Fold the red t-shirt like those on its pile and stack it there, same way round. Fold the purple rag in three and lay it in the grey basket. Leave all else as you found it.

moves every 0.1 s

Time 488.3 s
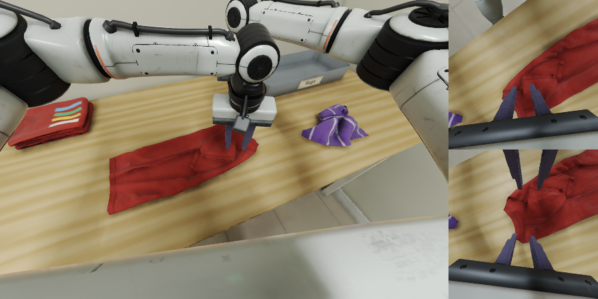C555 R513594354504599488401505512037e565525310 L509594319496599511400496501036e438521296 E493554

R499502500499482501500 L514502507502487499500
R499502501499483501500 L515502508502487499500
R499502500499483502500 L515502509501486498500
R500502500499483502500 L516502509501486498500
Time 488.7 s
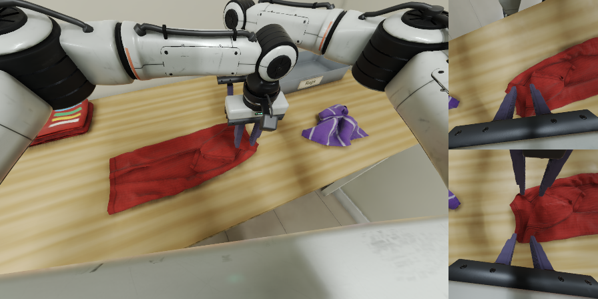C555 R512594354505599488401503485037e563526310 L515595322495599512402498480036e446522296 E493554

R499502500499483502500 L516502508502487499500
R499502500499484502500 L515502508502488499500e518498497
R500502500499490501500 L509501505501492499500
L503500502
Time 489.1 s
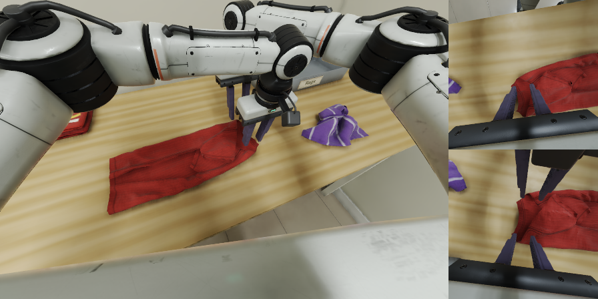C555 R512595354505599487407500464037e563527310 L521595325494599513407500463036e453522295 E493554

hold
L500500500
R500501500 L500501500
R499507499501500501500 L499507501499500500500
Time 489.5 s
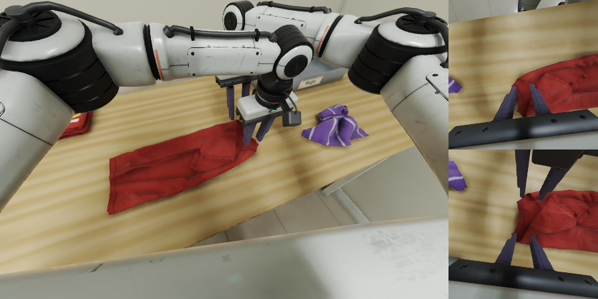C555 R512596354505599487407500463037e563527310 L521596325495599513407500463036e453522295 E493554

R499513499502500502500 L499514501497500500500
R500515499502500502500e510502499 L499516501497500500500
R500514500502500502500e509503499 L499514501497500500500
R499512500502500502500e508505499 L499513501497500500500
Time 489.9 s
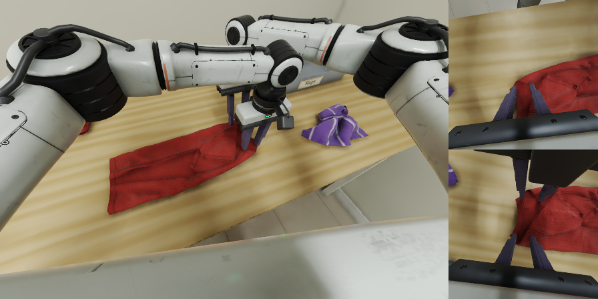C555 R511602353502600491407498463037e566529310 L521602326495600508407498463036e454527295 E493554

R500512500502500502500 L500512500497500500500
R500510500502500502500 L500510500497500500500
R499508500502500502500 L500508500498500500500
R499507500 L499507500499500500500
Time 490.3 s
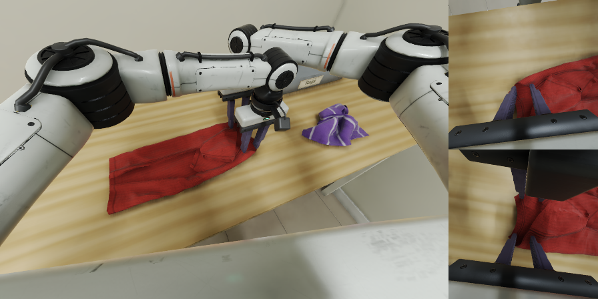C555 R511606353499600493407497463037e569531310 L521606326495600504407496463036e455530295 E493554

R500507500501500501500 L500507500
R500506500 L500505500
R500504500 L500504500
hold
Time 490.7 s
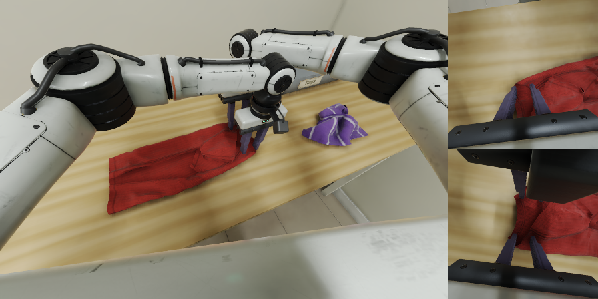C555 R511608353498600494407496463037e570532310 L521608326495600504407496463036e455531295 E493554

L500502500
R501503500499500500492 L500502500499500500493
hold
R500502500 L500502500500500500493
hold
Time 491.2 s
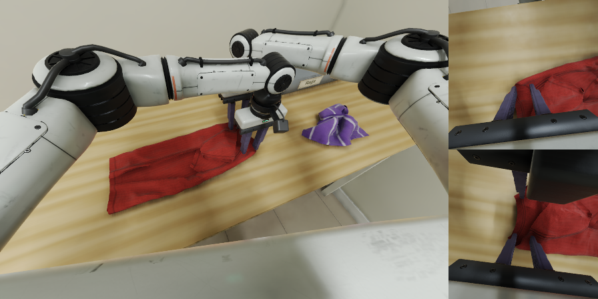C555 R511608353498600494407496463029e570532310 L521608326494600503407496463030e455531295 E493554

hold
hold
R501503500500500499495 L500502500500500500494
hold
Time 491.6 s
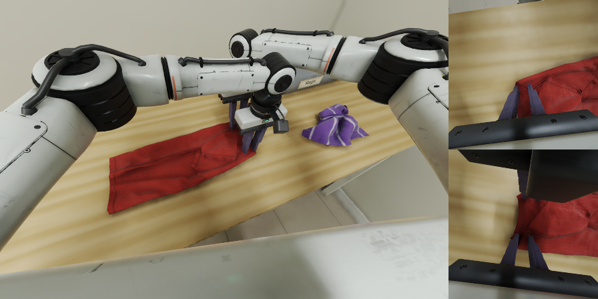C555 R511608353498600494407496463024e570532310 L521608326494600504407496463024e456531295 E493554

hold
R501503500500500500494 L500502501500500499495
hold
hold
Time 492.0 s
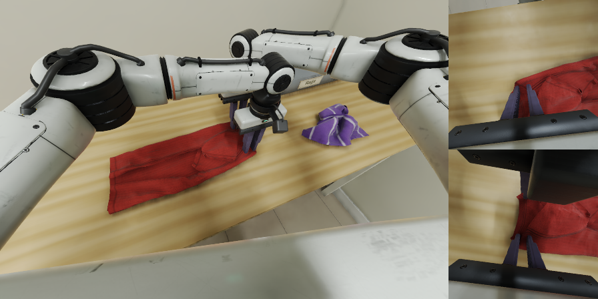C555 R511608353498600494407496463019e570532310 L520608326495600504407496463019e455531295 E493554

R501503500500500499494 L501502500500500500494
hold
hold
R501503500499500500494 L501502501500500500493
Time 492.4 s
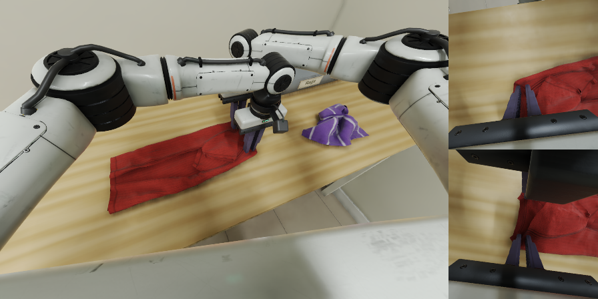C555 R511607353498600494407496463005e570532310 L521608326495600504407496463005e455531295 E493554

R501502500499500500494 L501502501500500500493
L500502500500500500495
R501502500500500499495 L500502500
hold
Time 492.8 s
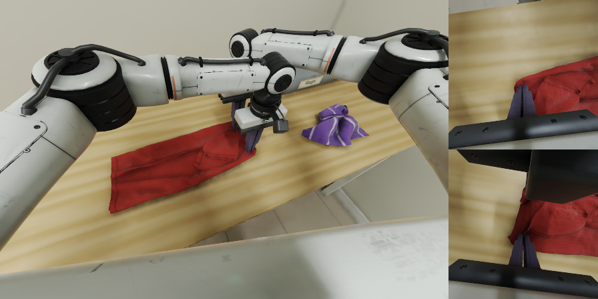C555 R511607353498600494407496463005e570532310 L520608326494600504407496463002e455531295 E493554

hold
hold
hold
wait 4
R500498500 L500497500501500499500
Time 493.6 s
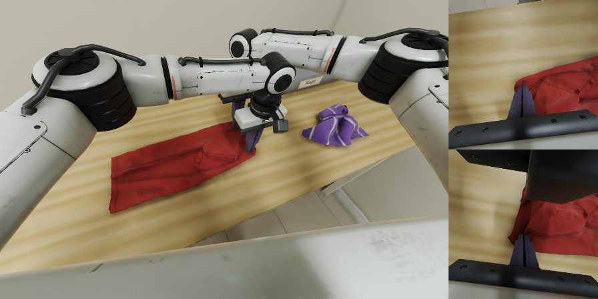C555 R511607353498600494407496463002e570532310 L520608326494600503407496463002e455531295 E493554

R499493500500500499500 L499493499
R497490500500500498500 L498490499501500499500
R497489500 L498489498
R498489499500500499500 L497489498501500499500
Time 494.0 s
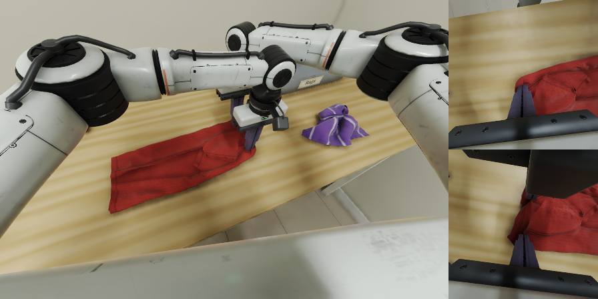C555 R510604353500600494407498463002e568530310 L520604325496600505407498463002e453529296 E493554

R498490499500500499500 L498489498
R497489500499500498500 L498489499501500499500e495489500
R497490500 L498491499e496491500
R498494500500500499500 L498495499
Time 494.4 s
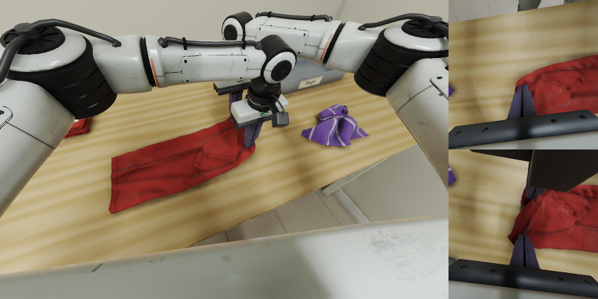C555 R509600353502600493407499463002e566528310 L519600325497600507407500463002e450526296 E493554

hold
hold
hold
R501504500 L501503501
R502508500500500501500 L502507501499500500500
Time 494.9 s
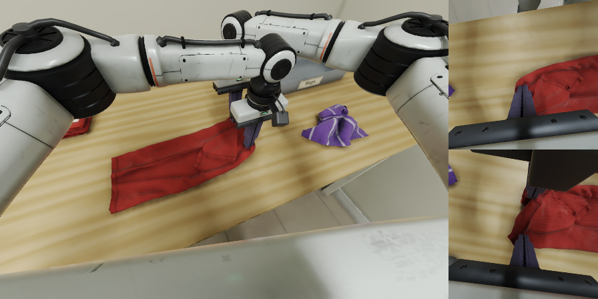C555 R509600353503600493407500463002e566528310 L519600325497600506407500463002e450526296 E493554

R503510500500500502500 L503510502499500501500
R503509501 L503510502
R503509501501500501500 L502510501499500501500
R502510500501500501500 L502509501
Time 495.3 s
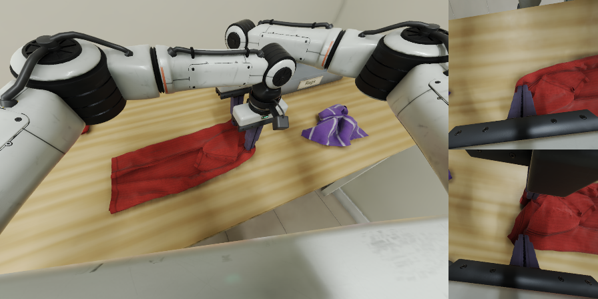C555 R510603353501600494407498463002e568531310 L520604325496600505407498463002e453529295 E493554

R502510500500500501500 L502509502
R503508501500500501528 L502509502499500501528
R502505501500500501500
hold
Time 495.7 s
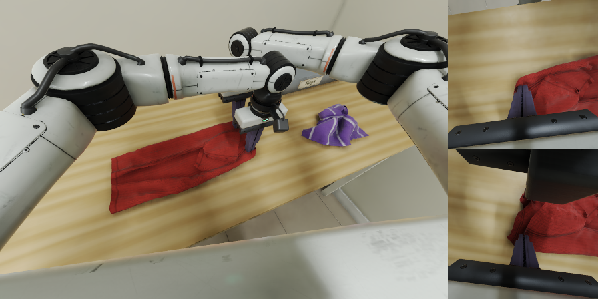C555 R511607353499600494407497463002e570533310 L521607326494600503407496463008e455531295 E493554

L500500500
hold
hold
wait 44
R500499500 L500499500
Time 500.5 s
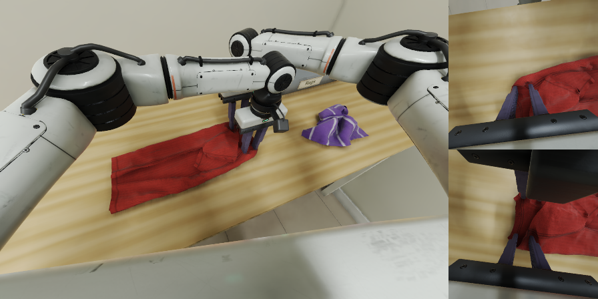C555 R511607353499600494407497463030e570533310 L521607326495600503407496463030e455531295 E493554

R500493500e499492500 L500493500
R500486501500500500503 L501486500500500500503
R500484501500500500503 L501485499
R500487501500500500503 L501487498
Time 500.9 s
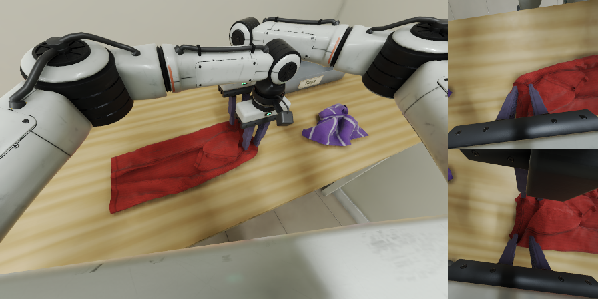C555 R511602354499600494407497463032e570529310 L521602326495600503407496463033e455529295 E493554

R499489504500500500503 L501489497
R497491506 L502490495
R496493508 L503493491
R495494510 L503495490
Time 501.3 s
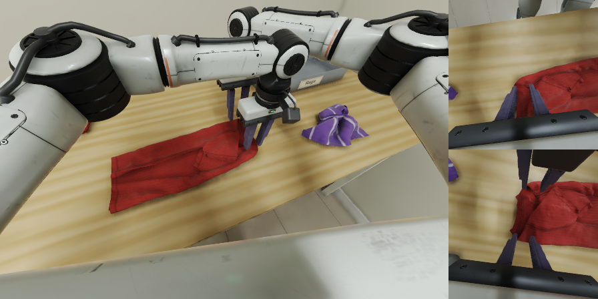C555 R510598356499600494407497463033e567528310 L522598323495600503407496463033e455526295 E493554

R496497507 L502497494e499493499
Le500494499
L500500499
hold
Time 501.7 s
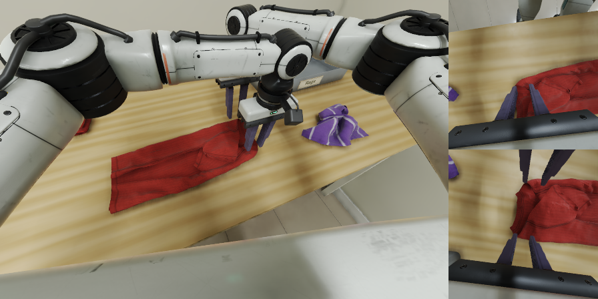C555 R509598358499600494407497463033e565528310 L522598322494600503407496463033e455525295 E493554

hold
hold
R498500501 L499500501 B500500499
R496500501 L497500501500499500500 B500500495
R494500500500499500500 L496500501 B500500490
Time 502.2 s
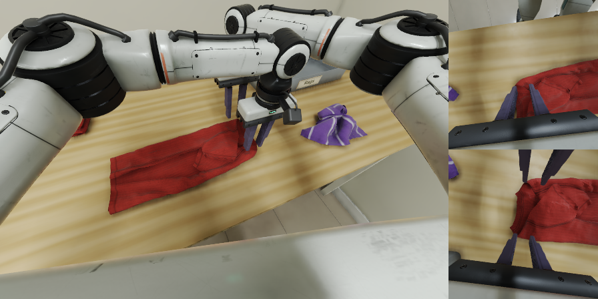C555 R508597358499600494407497463033e563528310 L521597322495600503407496462033e454525295 E493554

R494500500500498500500 L495500501500498500500 B500500486
R492500500500498500500 L494500501 B500500483
R488500500500498500500 L492500501500498500500 B500500482
R486500500500497500500 L490500501500497500500 B500500482
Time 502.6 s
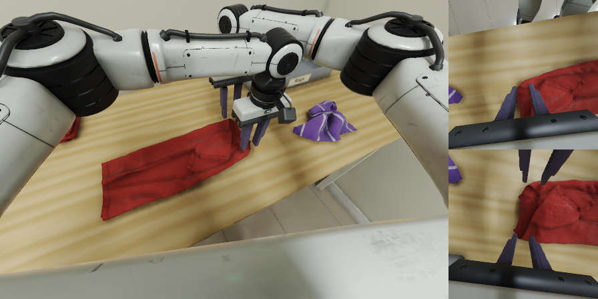C555 R504597358499600494408497460033e559528311 L518597322495600503409496460033e451525295 E493554

R486500500500497500500 L489500502500497500500 B500500485
R486500501500497500500 L489500502500497500500 B500500489
R487500500 L490500501500498500500 B500500493
R489500500500498500500 L492500501500498500500
